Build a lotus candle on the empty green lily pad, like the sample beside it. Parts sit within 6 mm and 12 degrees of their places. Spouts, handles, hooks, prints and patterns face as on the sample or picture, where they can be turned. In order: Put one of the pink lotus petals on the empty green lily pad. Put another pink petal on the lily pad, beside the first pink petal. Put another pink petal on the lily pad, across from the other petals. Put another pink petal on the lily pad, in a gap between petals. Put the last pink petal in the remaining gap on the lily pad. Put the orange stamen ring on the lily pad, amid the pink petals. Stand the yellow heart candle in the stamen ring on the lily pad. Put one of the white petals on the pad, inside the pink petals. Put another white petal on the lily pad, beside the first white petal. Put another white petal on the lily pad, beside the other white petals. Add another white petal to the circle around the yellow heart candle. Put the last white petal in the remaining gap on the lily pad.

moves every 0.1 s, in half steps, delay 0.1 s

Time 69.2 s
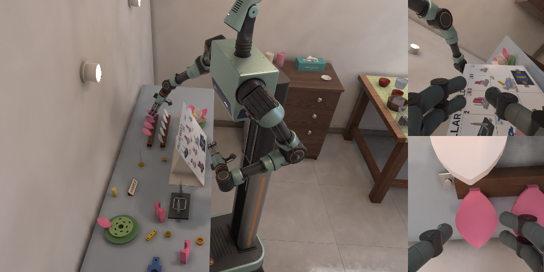C540 R432832707451587501497500400050t500465645i512533646m488533646e514729678 L529774555483508598548588501020t500519645i512482647m488482646e609739519

R497510498
R497506498
hold
R501500498
hold
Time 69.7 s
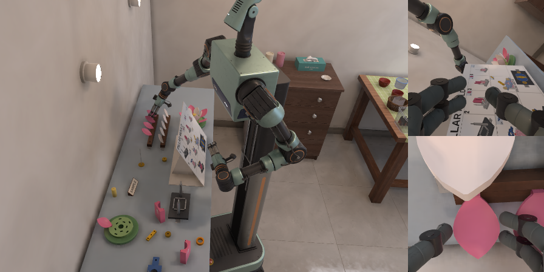C540 R431835707451587501497500400050t500465645i512533646m488533646e511731675 L529774555483508598548588501020t500519645i512482647m488482646e609739519

Rm500501500
Rt500504500i500496500m500497500
Rt500503500i500498500m500498500
Rt500505499i500497500m500497500
Rt500504499i500498500m500497500
R501496498t500505499i500497500m500496500
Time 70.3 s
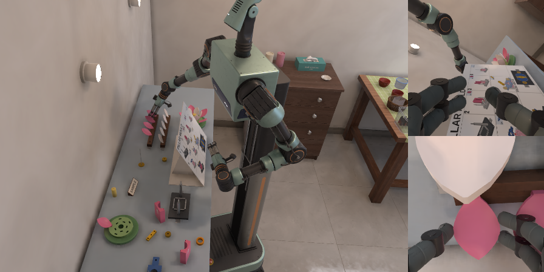C540 R431835707451587501497500400047t500467645i512531646m488531646e511731675 L529774555483508598548588501020t500519645i512482647m488482646e609739519

R501490498
R500482500i500496499m500496499
R500476500m500495499
R501472498
R502466494499502497500
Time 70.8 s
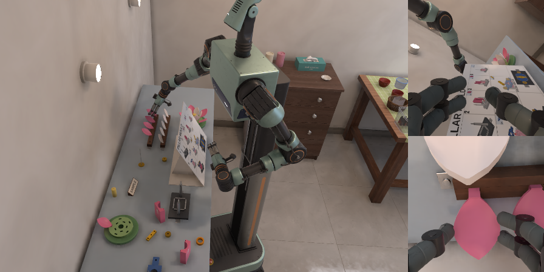C540 R431833707451587502497500400045t500468645i512531646m488531647e513729678 L529774555483508598548588501020t500519645i512482647m488482646e609739519

R503458488499504494500
R504454476498508492500
R504454462497514491500
R503458447495518490500
R502462435495518490500
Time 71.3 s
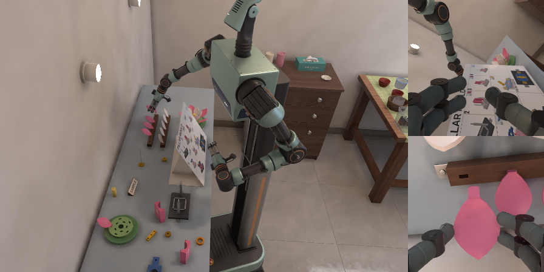C540 R432823704455589503492500400045t500468645i512530646m488530647e518719686 L529774555483508598548588501020t500519645i512482647m488482646e609739519

R502464420497520491500
R505464408500524493500
R507462397501530496500
R512458391501532498500
R517450387502534501500
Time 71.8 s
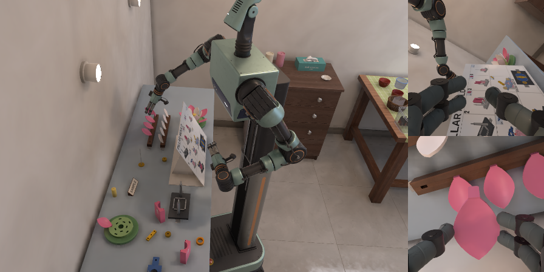C540 R433813681464593510471499404045t500468645i512530646m488530647e519715689 L529774555483508598548588501020t500519645i512482647m488482646e609739519

R521450392502532504500
R521456406501528506500
R521460420501524506500
R516470443501518503500
R510482466500512500500
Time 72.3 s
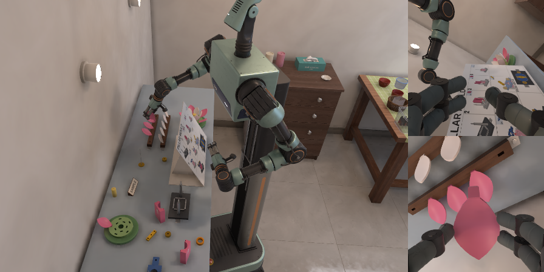C540 R437802656465592520447499415045t500468645i512530646m488530647e524727681 L529774555483508598548588501020t500519645i512482647m488482646e609739520

R505490482500506500500
hold
hold
hold
hold
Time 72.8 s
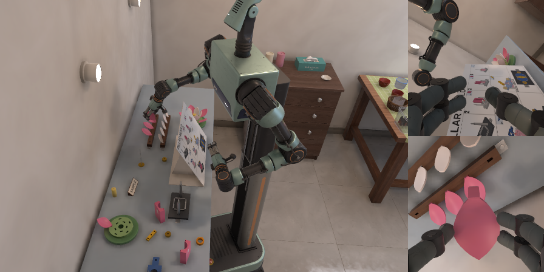C540 R439798650466591523441499419045t500468645i512530646m488530647e525732677 L529774555483508598548588501020t500519645i512482647m488482646e609739520

R503498499
R502500501
hold
hold
hold
B501501500
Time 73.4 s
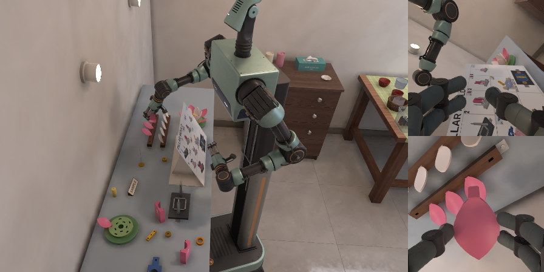C540 R439799650466591523441499419045t500468645i512530646m488530647e525731677 L529774555483508598548588501020t500519645i512482647m488482646e609739520

B503507500
B507515500
R502496494 B511524500
B514532500
B517540500
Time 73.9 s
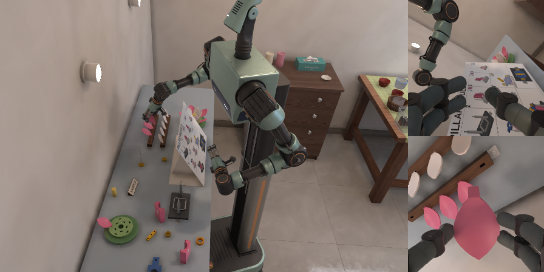C540 R438799645466591523441498419045t500468645i512530646m488530647e525731671 L529774550483508598548588501020t500519645i512482647m488482646e608739513

B520546500
B523551500
B525556500
B527560500
B527561500
